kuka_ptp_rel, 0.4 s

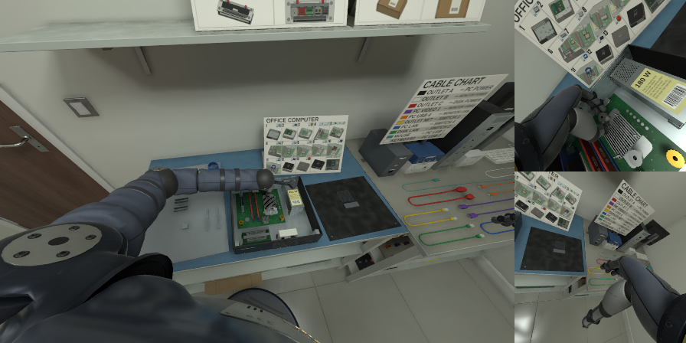R joints 82 101 -73 129 -101 64 -149, 409 -410 374, 0 0 -100, 100 0 0, 96, tips 15 -12 123, 21 106 124, 4 106 125, -13 107 122, -28 104 102. L joints 49 33 -79 92 24 -71 79, 550 142 67, -8 -2 -100, -98 -20 8, 22, tips 16 -28 124, 23 -65 125, 7 -64 125, -10 -41 58, -22 -41 54. Torso joints 820. Base. Camera 121 28 728, 60 24 -76, 37 -93 0

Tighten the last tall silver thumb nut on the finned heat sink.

R: PTP_REL {A1 0.16, A2 0.25, A3 0.19, A4 0.32, A5 0.17, A6 0.20, A7 0.04}
L: PTP_REL {A1 -2.85, A2 -12.25, A3 12.53, A4 -12.83, A5 2.88, A6 -25.52, A7 33.02}
L: GRIP(23.2)
L: SET_middle({middle_x -1.3, middle_y -2.2, middle_z 0.6})
L: SET_ring({ring_x 0.1, ring_y -0.2, ring_z 1.8})
SET_torso({t1 -0.8})
